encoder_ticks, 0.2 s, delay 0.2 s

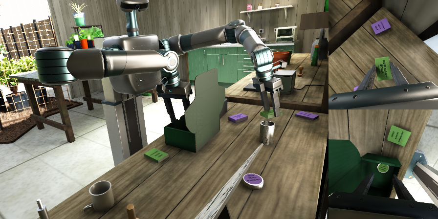R joints 102 57 -102 129 -82 70 157, 474 -209 101, 0 25 -97, -100 -5 -2, 67. L joints 101 16 -115 78 -89 77 -66, 737 133 59, 17 21 -96, 80 -60 1, 51. Torso joints 683. Base. Camera 941 -881 449, -60 73 -34, 79 61 -9
3208,2694,883,3512,1117,2845,3836,67,3203,2231,739,2931,1033,2923,1299,51,683,0,0,2048

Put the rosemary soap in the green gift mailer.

3262,2758,924,3551,1180,2932,3615,70,3288,2381,745,3207,1010,2932,1280,41,683,0,0,2048
